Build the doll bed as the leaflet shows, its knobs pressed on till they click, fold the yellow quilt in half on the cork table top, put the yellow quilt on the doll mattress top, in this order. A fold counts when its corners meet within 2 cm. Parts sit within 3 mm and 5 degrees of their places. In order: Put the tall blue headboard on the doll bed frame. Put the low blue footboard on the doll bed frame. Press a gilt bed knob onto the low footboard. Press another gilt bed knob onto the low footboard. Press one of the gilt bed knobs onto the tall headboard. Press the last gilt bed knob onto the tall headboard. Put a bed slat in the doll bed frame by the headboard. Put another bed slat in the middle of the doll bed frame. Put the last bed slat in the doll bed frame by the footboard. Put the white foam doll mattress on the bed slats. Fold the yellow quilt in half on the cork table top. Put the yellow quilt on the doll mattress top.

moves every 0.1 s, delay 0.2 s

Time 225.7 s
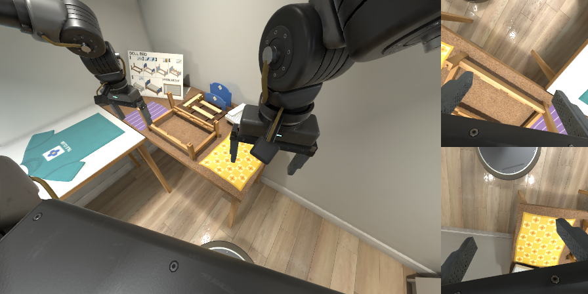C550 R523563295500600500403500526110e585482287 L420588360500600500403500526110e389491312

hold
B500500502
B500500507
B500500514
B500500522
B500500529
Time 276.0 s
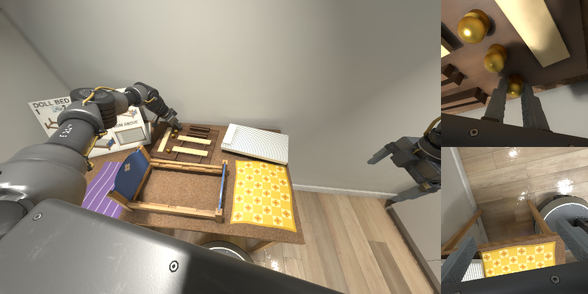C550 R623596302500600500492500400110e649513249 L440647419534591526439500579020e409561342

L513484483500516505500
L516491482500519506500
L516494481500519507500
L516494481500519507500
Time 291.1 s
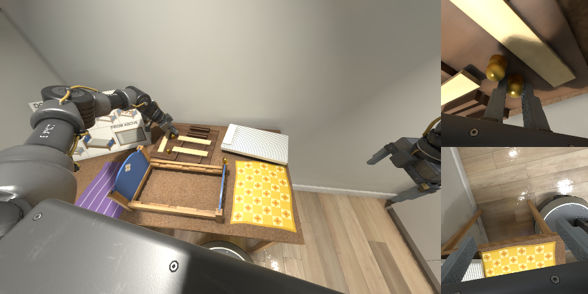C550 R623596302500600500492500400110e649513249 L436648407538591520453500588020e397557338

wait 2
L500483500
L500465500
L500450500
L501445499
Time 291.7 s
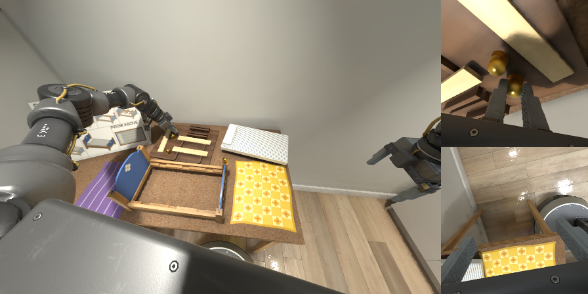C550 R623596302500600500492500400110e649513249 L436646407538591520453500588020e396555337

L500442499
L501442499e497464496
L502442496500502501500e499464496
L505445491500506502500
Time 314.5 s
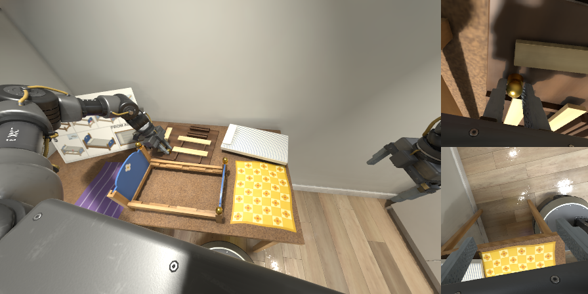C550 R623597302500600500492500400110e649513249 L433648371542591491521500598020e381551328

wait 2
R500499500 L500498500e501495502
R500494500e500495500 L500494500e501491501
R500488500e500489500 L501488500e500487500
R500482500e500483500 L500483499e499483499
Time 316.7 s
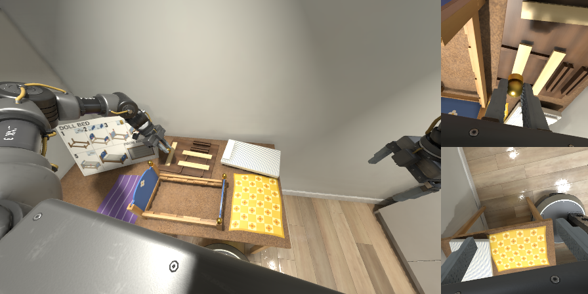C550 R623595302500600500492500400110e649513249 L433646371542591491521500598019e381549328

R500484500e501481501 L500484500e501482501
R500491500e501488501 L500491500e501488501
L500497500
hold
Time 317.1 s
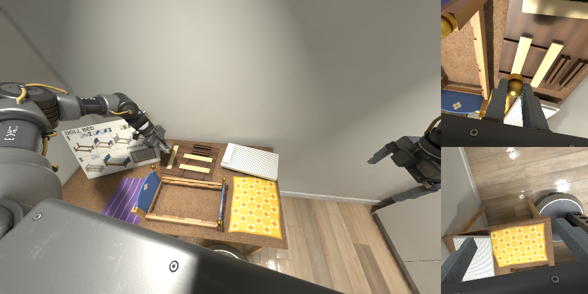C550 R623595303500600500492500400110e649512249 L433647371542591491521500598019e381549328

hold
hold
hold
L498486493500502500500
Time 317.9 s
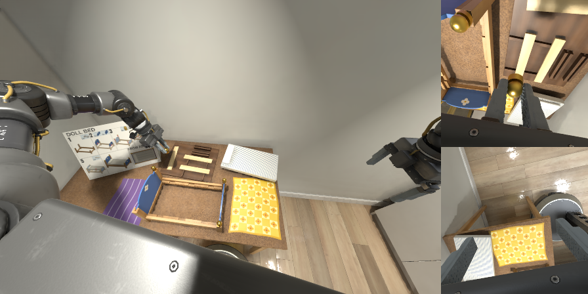C550 R623597302500600500492500400110e649513249 L432642366541591490525500597019e378547326

L482499443500519500500
L483500443499519500500
L483500443499518500500
L482500442499518500500
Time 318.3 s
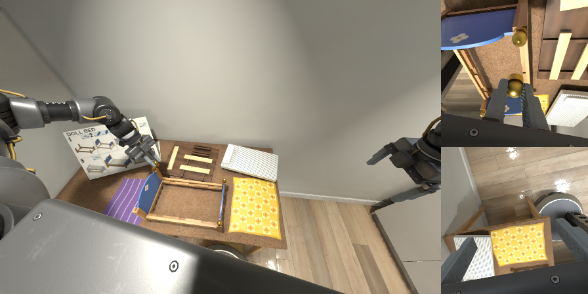C550 R623596302500600500492500400110e649513249 L425640344537591481548499587019e368545316

L482500442499519500500
L482500444500519500500
L482501445500518500500
L483510448499517500500
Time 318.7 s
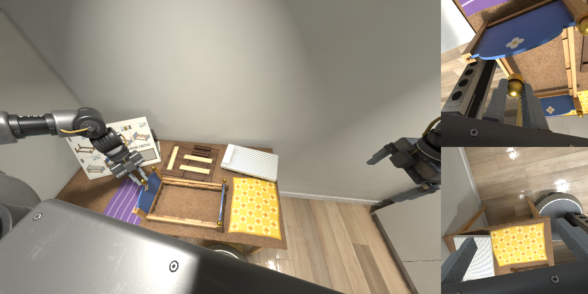C550 R623597302500600500492500400110e649513250 L418640320530591471570500572019e359547304

L486519455499515500500
L491526472499509500500
L496527489500503500500e503509504
L498518498e503508505
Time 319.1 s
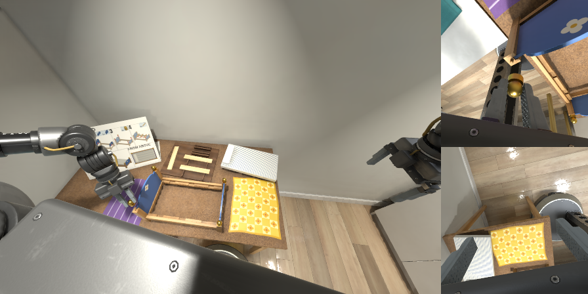C550 R623596302500600500492500400110e649513250 L411646300523591464584500554019e354549295

Le500503500
L500500500501500500500
hold
hold
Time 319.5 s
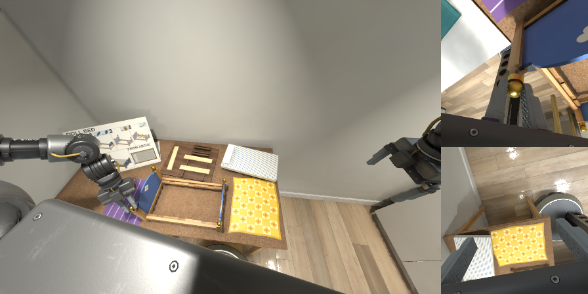C550 R623597302500600500492500400110e649513249 L410652299523591464585500553019e355552295

L500504501
L500507503
L500507502
L500505500
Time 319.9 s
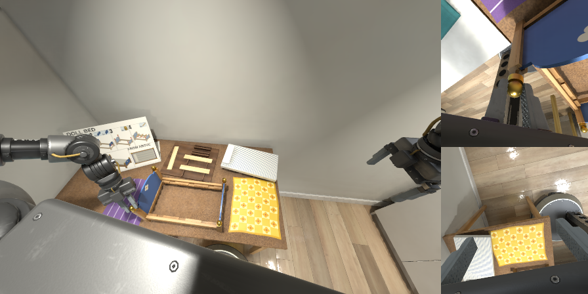C550 R623596302500600500492500400110e649513250 L410653299523591465585500553019e355552296

L500503499
hold
L500500500
hold
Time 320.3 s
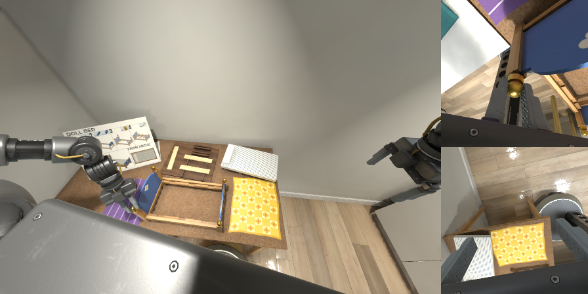C550 R623596302500600500492500400110e649513249 L410655299523591465585500553019e355553297

hold
L500504500
L500508500
L500509500
L500510500500500501500
L500511500
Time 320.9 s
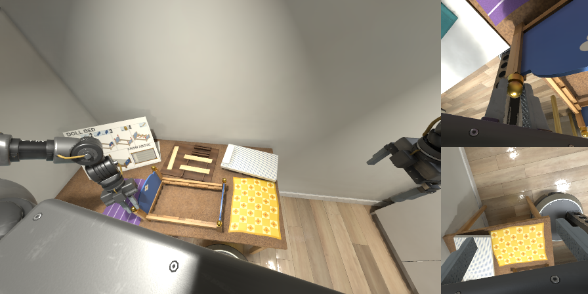C550 R623596302500600500492500400110e649513250 L410656299523591464585500553020e356553298

hold
hold
hold
L500503500
L500498500
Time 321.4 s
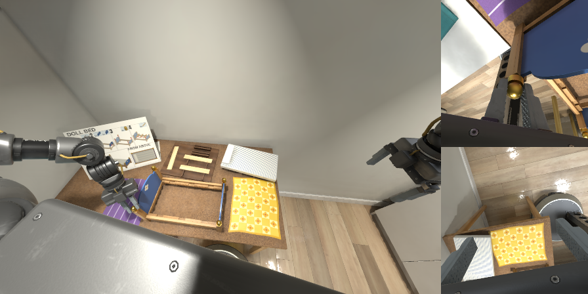C550 R623597303500600500492500400110e648513250 L410657300522591464585500553020e356554299

L500497500
hold
L500498499
hold
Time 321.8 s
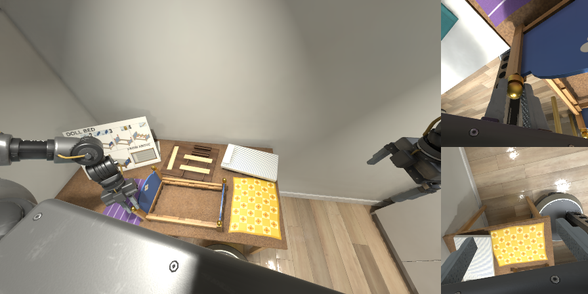C550 R623596302500600500492500400110e649513249 L411656299522591464585500553020e356553298

hold
hold
hold
L500501500
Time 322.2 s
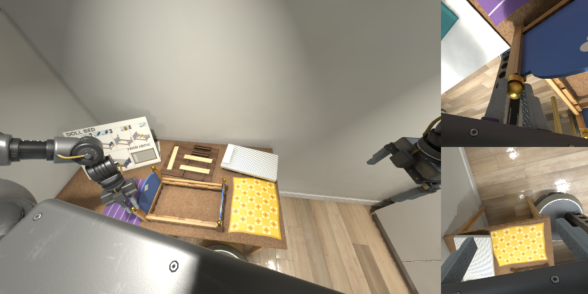C550 R623596302500600500492500400110e649513249 L410656299522591464585500553020e356553298

L500502500500500500516
hold
hold
hold
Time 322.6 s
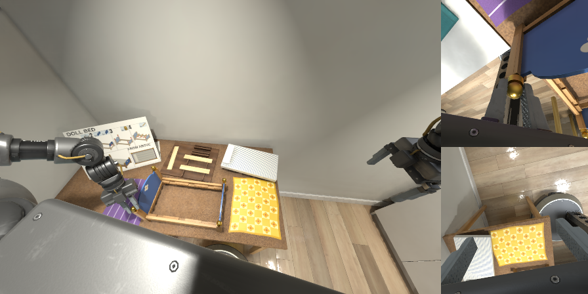C550 R623596302500600500492500400110e649513249 L410656299522591464585500553020e356553298

hold
hold
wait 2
L500488500
L499476503500501500506
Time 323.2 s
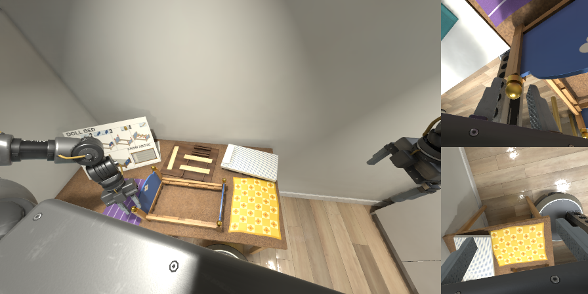C550 R623596302500600500492500400110e649513249 L410656299522591464585500553036e356553298

L494472513500503500500
L488477525500504500500
L484485535499505500500
L483492539499506500500
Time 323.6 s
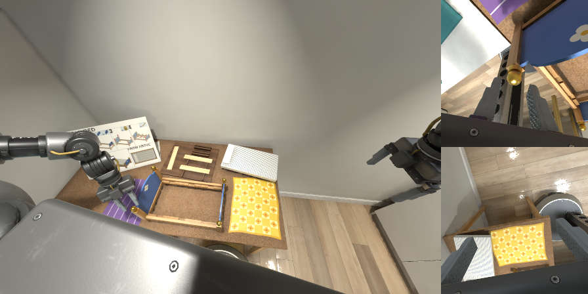C550 R623596302500600500492500400110e649513249 L409649301521591464586500551039e354551295

L486496534500505500500
L490497524500504500500
L494498511
hold
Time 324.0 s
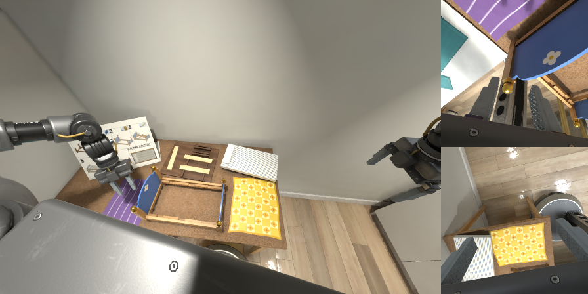C550 R623596302500600500492500400110e649513249 L404644314519591462589500546042e357550301

L500500499
hold
hold
B500500495
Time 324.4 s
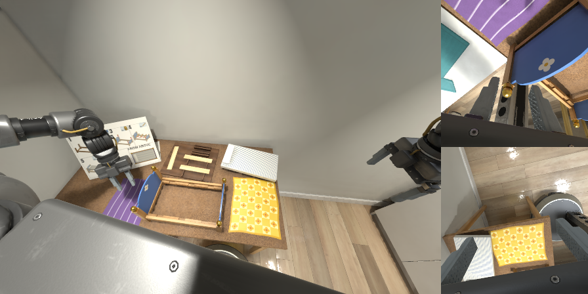C550 R623596302500600500492500400110e649513250 L401644319518591462590500543042e358549303

B500500482
L501500500 B500500464
R502500498 B500500449
R503501498 L503499501 B500500440
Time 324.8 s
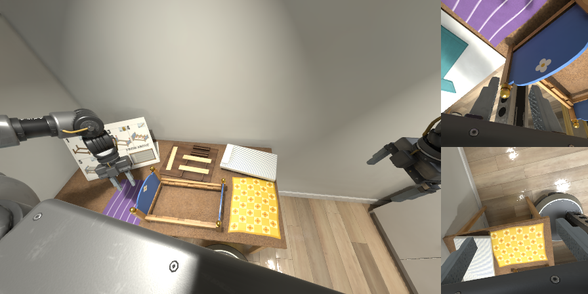C550 R623596302500600500492500400110e649513249 L402644319519591462590500543042e359549302

B500500440
B500500446
B500500460
B500500479
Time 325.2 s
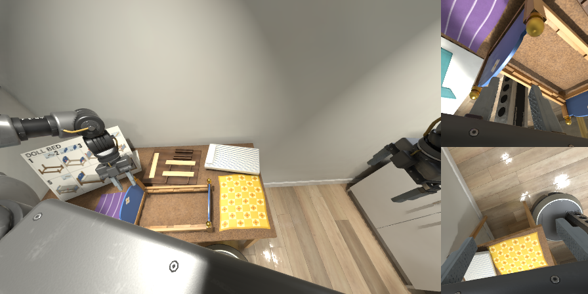C550 R623597302500600500492500400110e649513249 L402644319518591462590500543042e358549303

L497501499
R498499502
hold
hold
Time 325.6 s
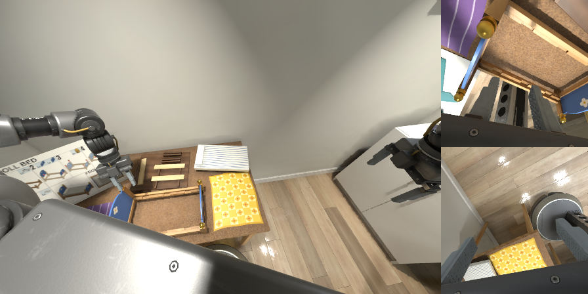C550 R623597302500600500492500400110e649513249 L402644319518591462590500543042e358549303

L501499499
hold
hold
hold
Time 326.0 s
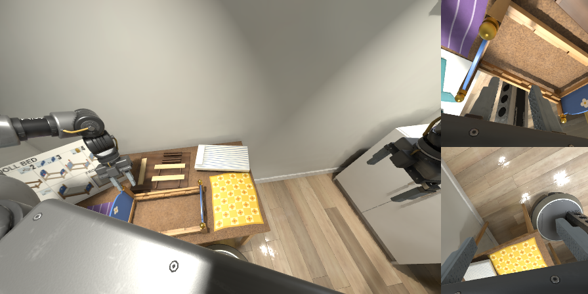C550 R623596302500600500492500400110e649513249 L402644319518591462590500543042e358549303

hold
hold
L494504514503502501500
L487508529507504502500
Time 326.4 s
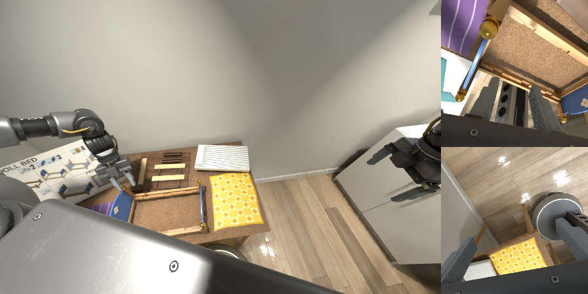C550 R623596302500600500492500400110e649513249 L402644319518591462590500543042e358549303

L482512543510506504500
L479515549512507504500
L477515552513508505500
L477515552513508505500
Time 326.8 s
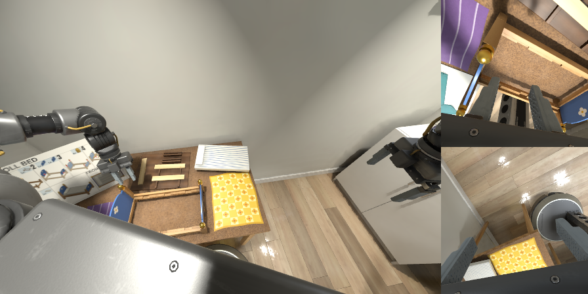C550 R623596303500600500492500400110e649513250 L397647329514594469592499539042e361550306

L478515552513508505500
L478517550513507504500
L480524547513506504500e514509516
L482533540511506504500e517514517
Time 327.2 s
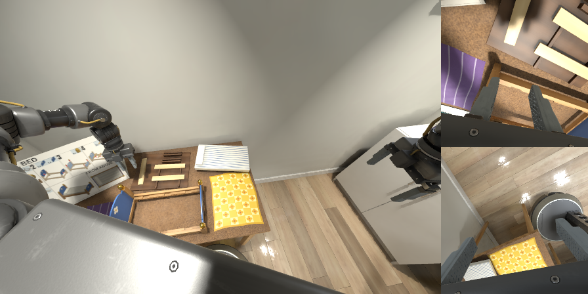C550 R623596302500600500492500400110e649513249 L388653350506599484596499528042e366552313

L488543528508504503500e519522517
L493548516505502502500
L497543506
L499532501
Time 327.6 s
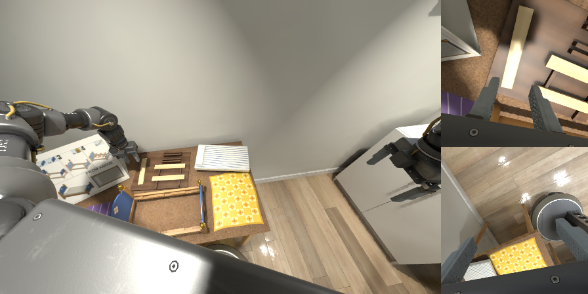C550 R623597302500600500492500400110e649513249 L381666367501600498598500520042e373558320

L500518499
hold
hold
hold
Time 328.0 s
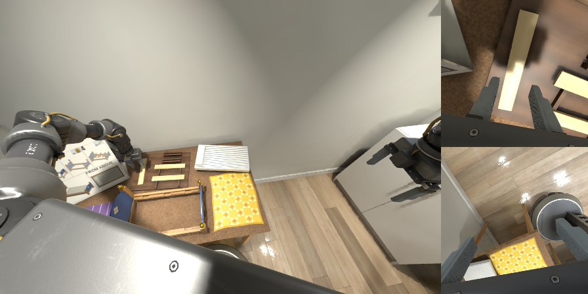C550 R623597302500600500492500400110e649513249 L380680368500600499598500520042e379567323

hold
L499512501
L499524502
L500529502
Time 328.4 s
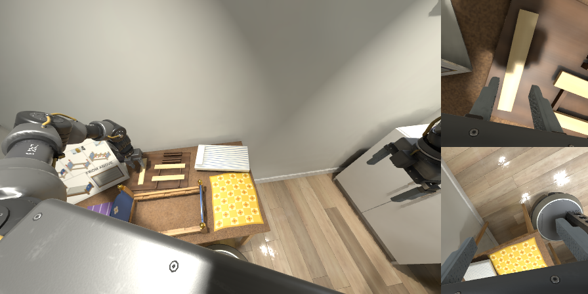C550 R623597302500600500492500400110e649513249 L380680368500600500598500520042e379567323

L500526502
L500523501
L500519500
L500511500
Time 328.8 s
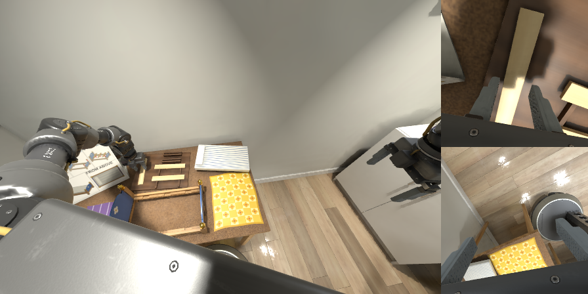C550 R623596302500600500492500400110e649513249 L380691369500600500598500520042e385576325

hold
hold
L500500500501500500460
L500500500501500500460
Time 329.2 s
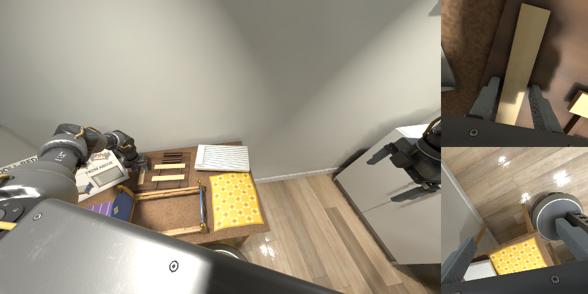C550 R623597302500600500492500400110e649513249 L380696369500600500598500520042e388581326

L500500500500500500460
L500499500500500499462
hold
L500500500500500500500
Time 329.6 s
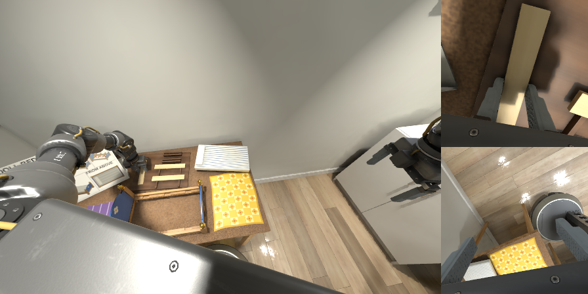C550 R623596302500600500492500400110e649513249 L380696369500600501598500520029e388580325

hold
hold
hold
hold
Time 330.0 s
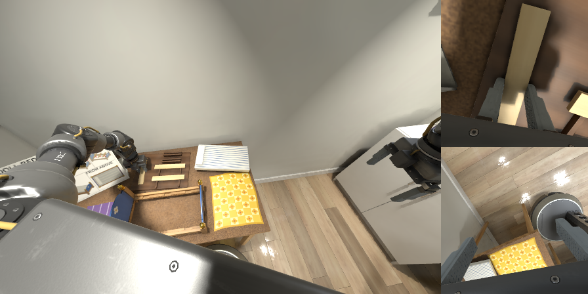C550 R623596302500600500492500400110e649513249 L380696369500600501598499520029e388580325

hold
L500484500
L500467500
L500453500
L500448499
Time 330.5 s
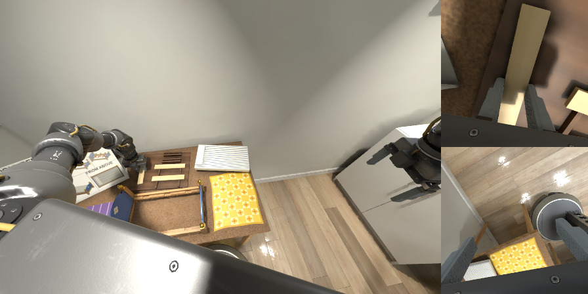C550 R623597302500600500492500400110e649513249 L380692369500600501598500520029e386578325

L500444499
L500444499
L501445496e481465487
L504447490e481468485
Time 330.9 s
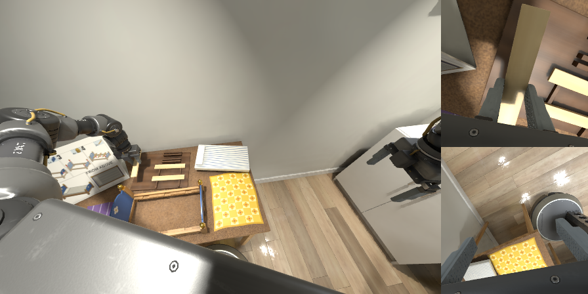C550 R623597302500600500492500400110e649513250 L380673369500600501598500520029e375563322

L509457476499501500500
L515469462
L518483452499501500500
L520493448499501500500
